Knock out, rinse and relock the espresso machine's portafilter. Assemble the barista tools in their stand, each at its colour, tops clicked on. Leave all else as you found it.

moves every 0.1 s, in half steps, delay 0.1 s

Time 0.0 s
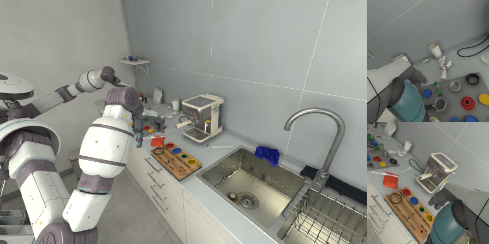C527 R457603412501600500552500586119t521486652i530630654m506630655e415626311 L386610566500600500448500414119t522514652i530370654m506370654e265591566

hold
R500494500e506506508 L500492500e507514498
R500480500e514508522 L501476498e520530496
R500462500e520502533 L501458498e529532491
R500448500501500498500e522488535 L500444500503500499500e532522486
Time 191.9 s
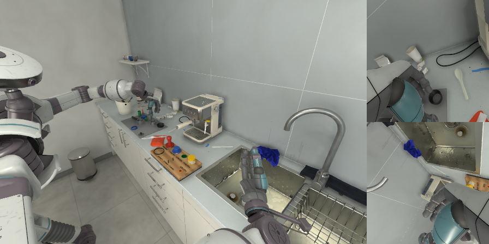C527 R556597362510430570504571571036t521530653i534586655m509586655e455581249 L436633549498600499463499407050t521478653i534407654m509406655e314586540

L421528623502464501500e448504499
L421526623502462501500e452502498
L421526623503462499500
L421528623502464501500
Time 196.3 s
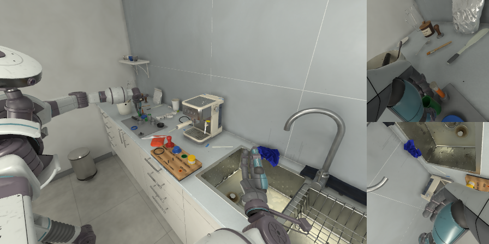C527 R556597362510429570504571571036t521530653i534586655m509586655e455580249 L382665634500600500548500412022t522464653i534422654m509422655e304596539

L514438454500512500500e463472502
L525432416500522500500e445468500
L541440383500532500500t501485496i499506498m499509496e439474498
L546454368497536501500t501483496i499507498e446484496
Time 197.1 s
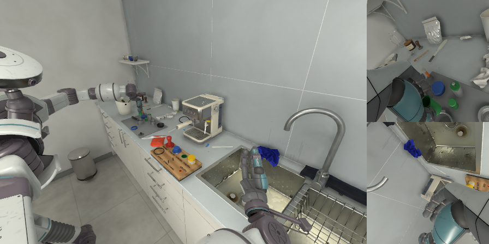C527 R556597362510429570504571571036t521530653i534586655m509586655e455581249 L396647595499600501513501401021t522464653i534422654m509423655e288589538

L565478364496538501500e510496501
L566478364496538501500e516492503
L570478368498540499500e526494505
L571480368497540501500e538500507
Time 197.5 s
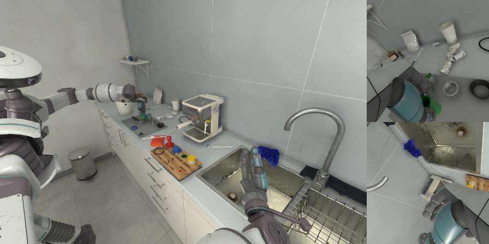C527 R556597362510429570504571571036t521530653i534586655m509586655e455581249 L408642567499600500486500401021t522464653i534422654m509423655e288588538

L573476369497538501500e549500506
L577476370496538501500e561496507
L580478373496540499500e568498505
L582480374497540501500e575502505
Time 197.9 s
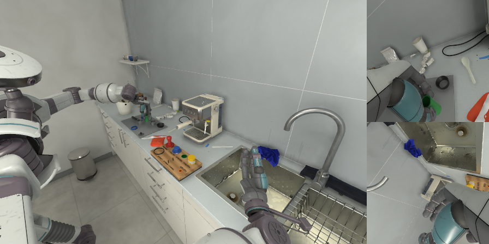C527 R556597362510429570504571571036t521530653i534586655m509586655e455580249 L423637541498600500460499408021t522464653i534422654m509423655e298588540

L584476375498540499500e584500502
L585476377498538499500t500483496e589498499
L586480380497538501500e595498495
L590474383498538499500e601494491
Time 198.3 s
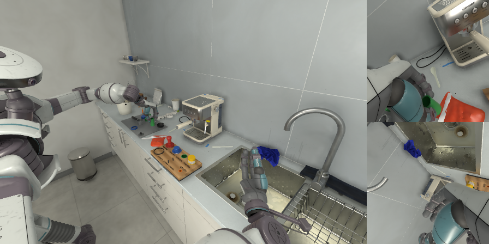C527 R556597362510430570504571571036t521530653i534586655m509586655e455581249 L439633515498600500437499423021t522464653i534423654m509423655e314588540

L591476384498538499500e603494485
L593480386498538499500e607496480
L596476387498538499500e609494474
L598482390498538499500e609496468
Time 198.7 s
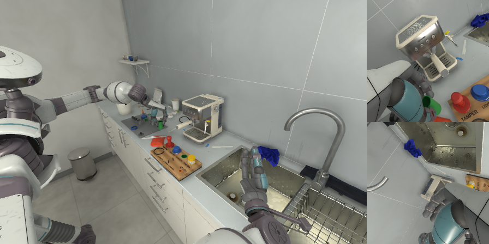C527 R556597362510429570504571571036t521530653i534586655m509586655e455580249 L458628492498600500418498442021t522464653i534423654m509423655e336586537

L596500396498538499500e604504462
L591532404498534499500e592520460
L585574415498530499500e582540461
L579594424499528497500e570552459
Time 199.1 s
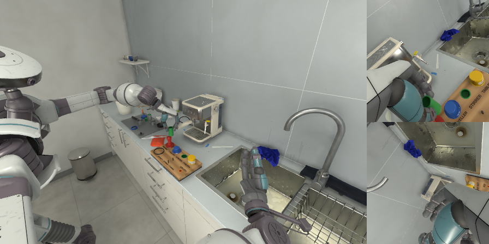C527 R556597362510429570504571571036t521530653i534586655m509586655e455581249 L477631471496600500406497465021t522464653i534423654m509423655e358587529

L570602433499526497500e558556461
L560588445499520497500e547550463
L544572460498514499500e535540472
L530546474499510497500e521526482
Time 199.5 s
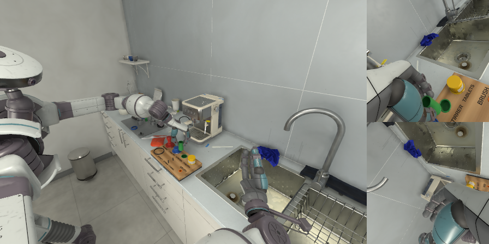C527 R556597362511430570504571571036t521530653i534586655m509586655e455581249 L491649457496600500402496481021t522464653i534423654m509423655e371596521

L515528488499506497500
hold
L499502502
hold
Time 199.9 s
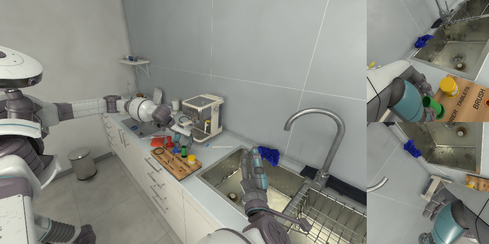C527 R556597362510429570504571571036t521530653i534586655m509586655e455581249 L494654455497600500401497485021t522464653i534423654m509423655e375600518

hold
hold
hold
L500500500
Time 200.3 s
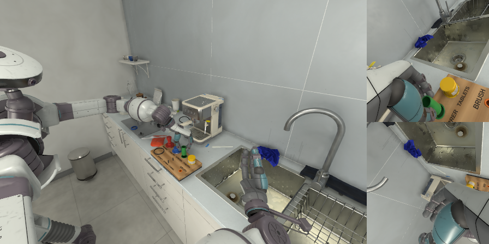C527 R556597362510429570504571571036t521530653i534586655m509586655e455581249 L494654455497600499401497485021t522464653i534423654m509423655e374600518

hold
hold
L500510500503500499500
L498520499504500499500
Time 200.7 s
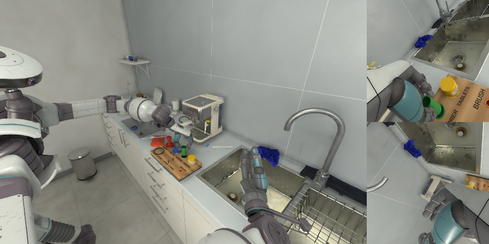C527 R556597362510429570504571571036t521530653i534586655m509586655e455581249 L494654455498600499401498484021t522464653i534423654m509423655e374600518

L498524499
L500520500503500499500t500483495m500511495
L500524500
L498530499
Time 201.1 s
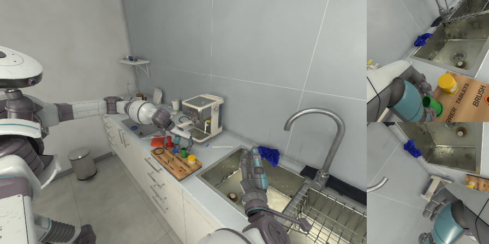C527 R556597362510429570504571571036t521530653i534586655m509586655e455581249 L494658455498600502401499484021t522464653i534423654m509423654e374602518

L500530500
L500524500
L500514500
hold
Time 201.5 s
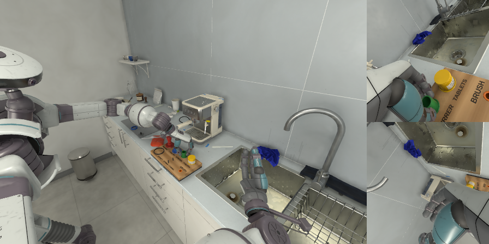C527 R556597362510430570504571571036t521530653i534586655m509586655e455581249 L494664455498600502401499485021t522464653i534423654m509423654e374606517

hold
hold
hold
Lt500489498i499504499m499506498
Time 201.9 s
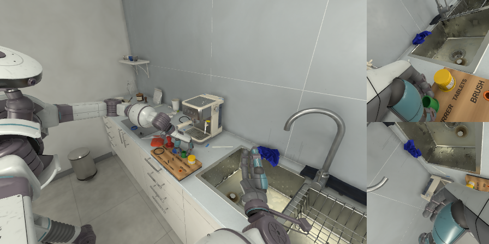C527 R556597362510429570504571571036t521530653i534586655m509586655e455581249 L494664455499600502401499484021t522464653i534423654m509423654e374606517

Lt500498500i500501500m500501500
Lt500501500i500499500m500499500
hold
Lt500500499i500499500m500499500
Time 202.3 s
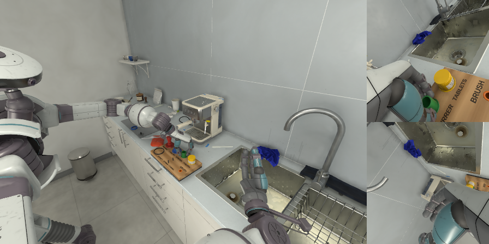C527 R556597362510429570504571571036t521530653i534586655m509586655e455581249 L494664455498600502401499484024t522466654i534422655m509422654e374606517

Lt500501500i500499500m500499500
Lt500504500i500496500m500496500
Lt500507500i500491500m500490500
Lt500507500i500491500m500490500
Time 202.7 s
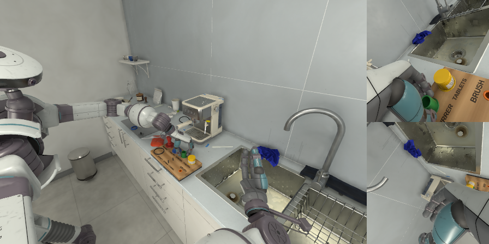C527 R556597362510429570504571571036t521530653i534586655m509586655e455581249 L494664455498600502401499484029t522469654i534419655m509419654e374606517

Lt500503500m500494500
hold
hold
L500496500
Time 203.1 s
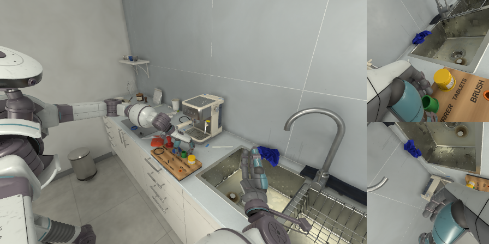C527 R556597362510429570504571571036t521530653i534586655m509586655e455581249 L494664455498600502401499484042t522473654i534411655m509411654e374606517

L500486500e501486503
L500472500
L500454500
L500452500
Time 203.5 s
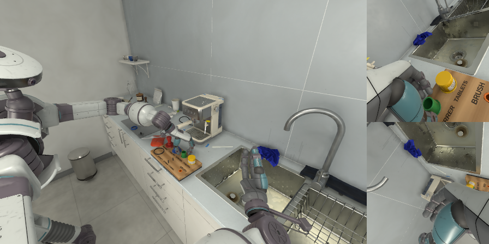C527 R556597362510429570504571571036t521530653i534586655m509586655e455581249 L494660455498600502401499484042t522473654i534411655m509411654e374604517

L500468500
hold
hold
hold
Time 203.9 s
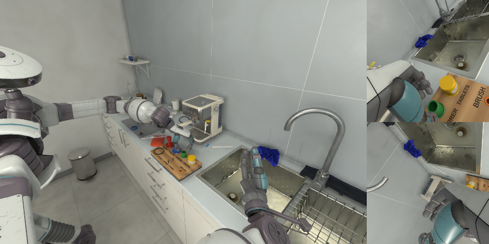C527 R556597362510430570504571571036t521530653i534586655m509586655e455581249 L494655455498600502401499484042t522473654i534411655m509411654e374601518

hold
hold
hold
hold
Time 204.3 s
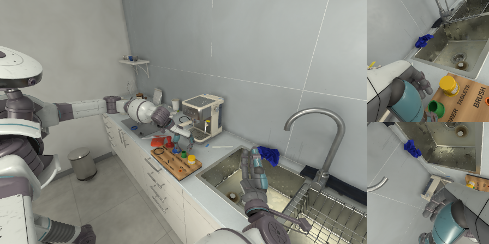C527 R556597362510429570504571571036t521530653i534586655m509586655e455581249 L494655455498600502401499484042t522473654i534411655m509411654e374601518

L497476509500498500500t500502500i500498500m500498500
L488448521500496500500t500505500i500495500m500495500e488468515
L475412546500492500500e471448528
L464394566498488499500e456440535
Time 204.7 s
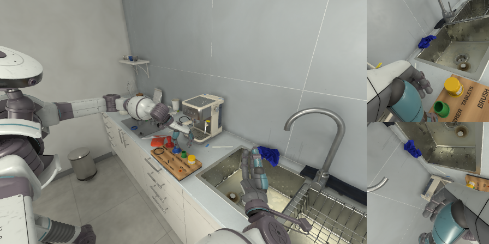C527 R556597362510429570504571571036t521530653i534586655m509586655e455581249 L492648458499600502402499483048t521476654i534408655m509408654e373598519

L457384580498486499500e446438538
L453392585499484502500e443442537
L447422598499482502500e432460538
L441454615500478500500e418476539
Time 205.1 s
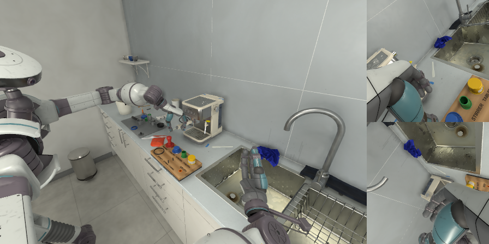C527 R556597362510430570504571571036t521530653i534586655m509586655e455580249 L483626474499600501404499472051t521478654i534406655m509406655e363587527

L434486627500476500500e406492539
L430500632500476500500e403498534
L430512632500476500500e405504528
L432524629499476502500e407510523
